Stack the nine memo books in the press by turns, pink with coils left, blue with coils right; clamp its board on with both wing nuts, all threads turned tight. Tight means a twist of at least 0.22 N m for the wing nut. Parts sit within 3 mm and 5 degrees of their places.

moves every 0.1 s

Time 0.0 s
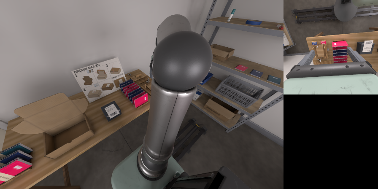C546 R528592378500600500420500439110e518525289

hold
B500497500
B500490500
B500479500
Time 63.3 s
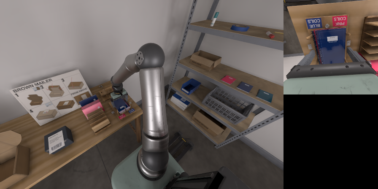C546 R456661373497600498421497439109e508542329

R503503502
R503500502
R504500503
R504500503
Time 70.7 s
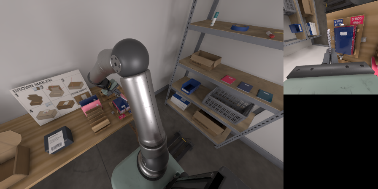C546 R459634375540587530431550448004e493533309

R501503497501499501500
R501515498
R500527500500500500500
R500530501e493510518
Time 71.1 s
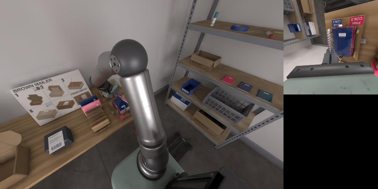C546 R459640374539587531431550447004e492535311

R500525500
R500515500
R499507500500500500540
R500501500500500500540
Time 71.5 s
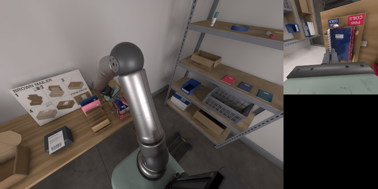C546 R459648375539586531431550447018e490537315

R500500500500500500540
R500500500500500500540
R500500500500500500540
R500500500500500500530
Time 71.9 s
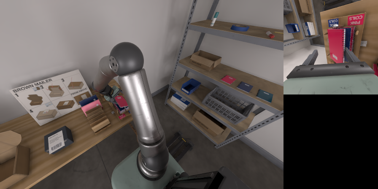C546 R459648375539586531431550447089e490537315

hold
hold
R501501500499500501500
R501508500495500506500
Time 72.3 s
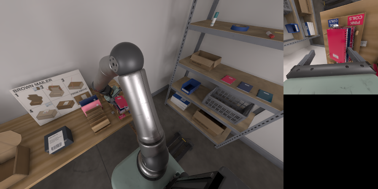C546 R459648375539587531431549447110e490537315

R501515500491500511500
R500519500488500515500
R498520499487500517500
R497517498487500516500
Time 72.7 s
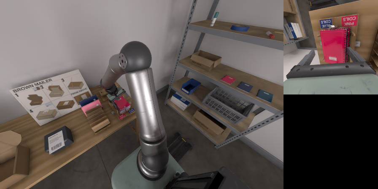C546 R459656374520597515423525441110e497538320

R495513497488500515500
R495509497491501512500
R497506497494500509500
R497503497497500505500
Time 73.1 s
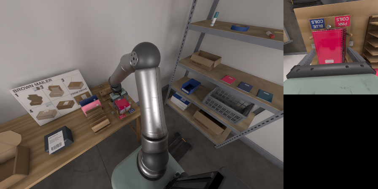C546 R457660373501600501421502439110e505541326

R497501497
R496500497
R497499498
R497499498
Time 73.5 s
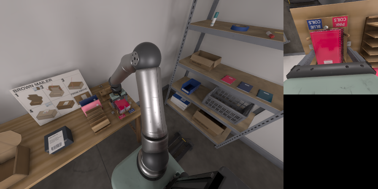C546 R456660372500600500420500439110e505541326

R496499498
R497500497
R497500498
hold
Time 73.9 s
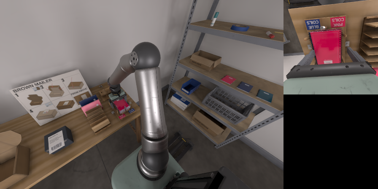C546 R454660371500600500420500439110e504540326

hold
R500500499
hold
R500499500
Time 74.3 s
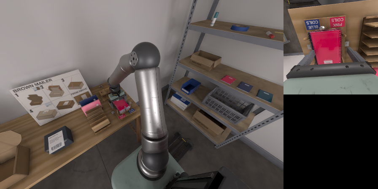C546 R454660371500600500420500439110e504540326

R501496501
R501491501500500500460
R499479501500499500460
R494469501499496500460
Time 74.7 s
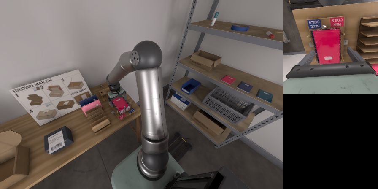C546 R454655371500600500421500439110e505539323

R479467503497486500500e503499500
R462472506496476500500e496510514
R452485508495470501460
R448495508495467501460
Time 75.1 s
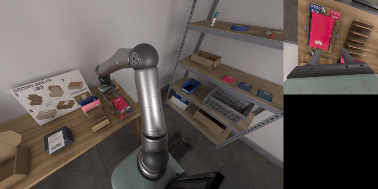C546 R437643374500600494450495413053e503542328

R447500509495466501460
R447500508495466501485
R448500508496466501500
R448500509496466501500
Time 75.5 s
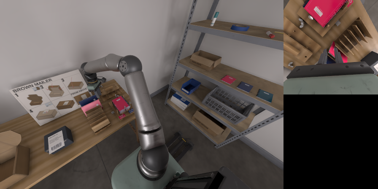C546 R413643377504599487501487401023e489558341

R448499509495467501500
R449500509495468501500
R456500508497472501500
R464500507498477501500
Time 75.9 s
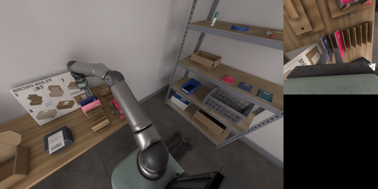C546 R394643380510598484541481411023e467578344

R472502505498481501500
R481510502498487501500
R491512500499493500500
R497507501500497500500
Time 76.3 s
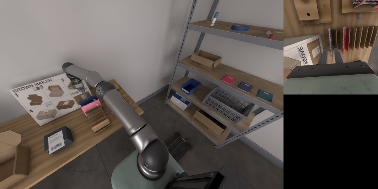C546 R386646381513598483559479422023e453592340

hold
hold
hold
hold
R502510497
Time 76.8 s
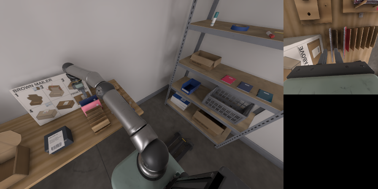C546 R385646382513598483560479422023e452593340

R505522494
R506528494
R504527495
R502518496
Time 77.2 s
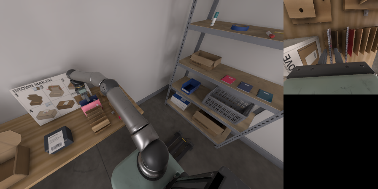C546 R387658379513598483560479422023e458590344

R501508499500500500477
R501502500
hold
hold
R500499501
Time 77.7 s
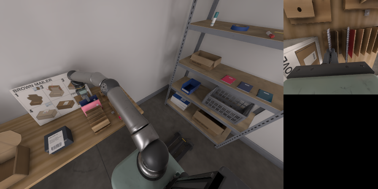C546 R388659379513598483560479422004e458590344

R500488504501500501500
R502473508502500501500e504491500
R507459512505500504500e515476502
R514453514508500507500
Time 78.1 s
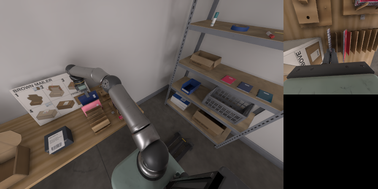C546 R390646383509599489560486421004e462585344

R524451514511502510500
R532458511512506510500
R539476502504516507500
R541492492493526504500
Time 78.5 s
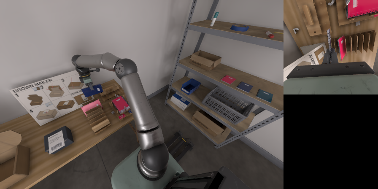C546 R405632385495600499546501411004e483562343

R541501489488530503500
R540502488487531502500e538485498
R539503488486531501500
R539503488486530502500
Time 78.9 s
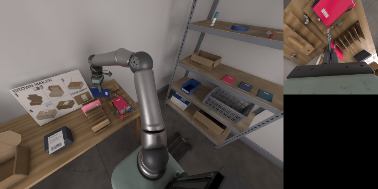C546 R423633380488598483500483401004e500554341

R539502488486530502500
R539502488486530502500
R537502489486530502500
R537501489487530501500
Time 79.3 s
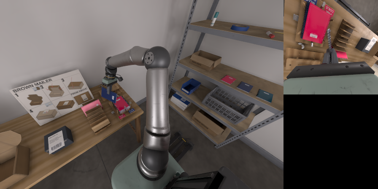C546 R440634375474592472457463417004e515547335

R536502491487528501500
R533502492488525502500
R526501494491520501500
R517501495494514500500
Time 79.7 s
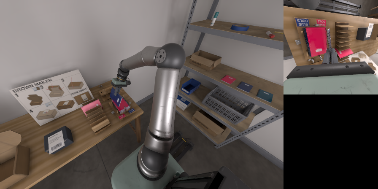C546 R453634372462587470433451444004e525542328

R508501498497507500500
R503500500e505501500
hold
R500500500
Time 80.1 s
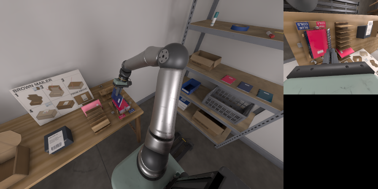C546 R454634371460587470431450447004e528541327

hold
hold
hold
R500513500
R500525500
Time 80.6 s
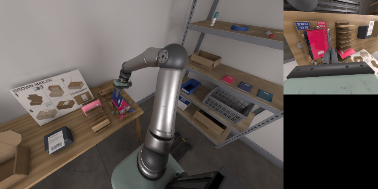C546 R454638371461587470431450447004e528542328

R500526501
R500522500
R500514500
R500506500500500500540
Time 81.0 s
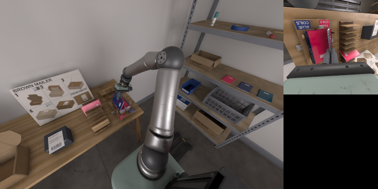C546 R454646371460587470431450447004e528546333

R500501500500500500540
R500500500500500500540
R500499500500500500540
R500500500500500500540
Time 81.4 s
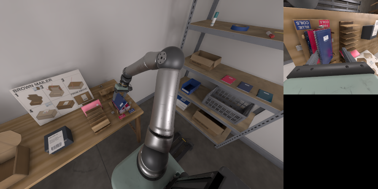C546 R454646372460587470431450447086e528546333

R500500500500500500535
hold
hold
R500501500501500499500
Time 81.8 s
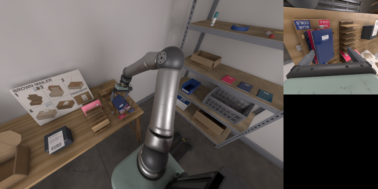C546 R454646371460587470431450447110e528546333

R500508500504500494500
R499516500508500489500
R500520500512500485500
R502519501514500483500
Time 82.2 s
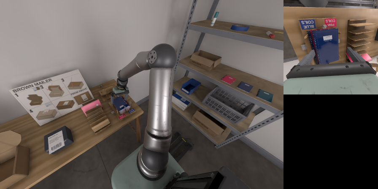C546 R454653372477596483424471442110e519543330

R503516502513500483500
R504512504512500485500
R504509503509500488500
R503506502506500492500
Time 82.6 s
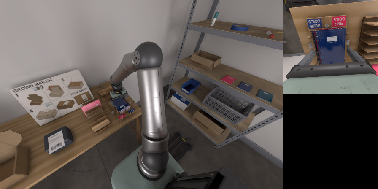C546 R456658373497600498421497439110e506540326

R503503503504500496500
R504501503
R504500502500500499500
R503500502
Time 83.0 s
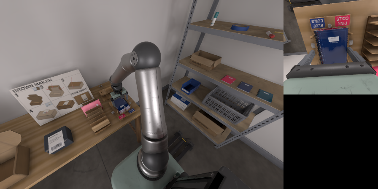C546 R457659374500600500421500439110e504540325

R503499502
R504499503
R504499503
R503500502
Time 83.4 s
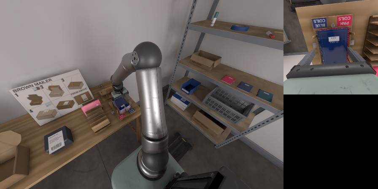C546 R459659375500600500421500439110e505540325

R502500502
hold
R500500500
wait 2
R499496499
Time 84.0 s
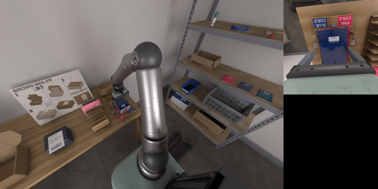C546 R459659375500600500421500439110e505540326

R499491499500500500460
R497479499500502500460
R492469500500505500460
R478470498500515498460e492495491
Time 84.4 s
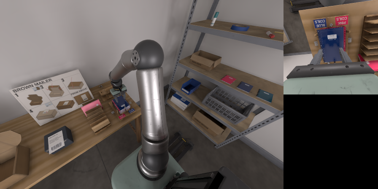C546 R457650375500600500418500442055e506537321

R464477497499526496467
R456487497499531495500
R453495496499532495500
R452499496499533495500
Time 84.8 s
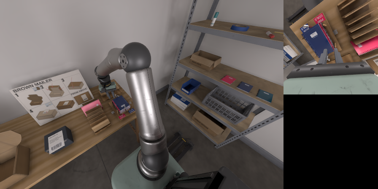C546 R442643374506600498403505477022e494540322

R453500497500534495500
R453500496500534495500
R452500496500533496500
R452499496499533496500
